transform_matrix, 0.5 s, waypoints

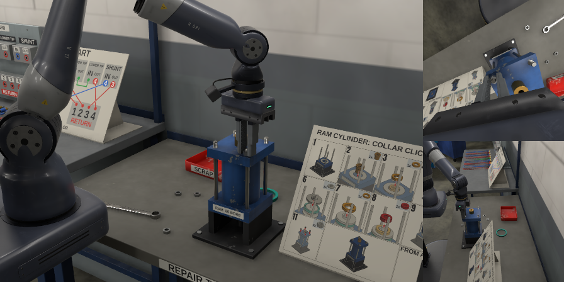R 362 -324 245, -1 0 -100, 15 99 0, 16. Base. Camera -528 -850 665, 77 53 -36, 57 -82 -2
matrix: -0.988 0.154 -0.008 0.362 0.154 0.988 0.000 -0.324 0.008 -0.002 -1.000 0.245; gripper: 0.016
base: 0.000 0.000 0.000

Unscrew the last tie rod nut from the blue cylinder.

matrix: -0.588 -0.809 0.001 0.366 -0.809 0.588 -0.001 -0.323 0.000 -0.001 -1.000 0.246; gripper: 0.008
base: 0.001 0.000 0.001
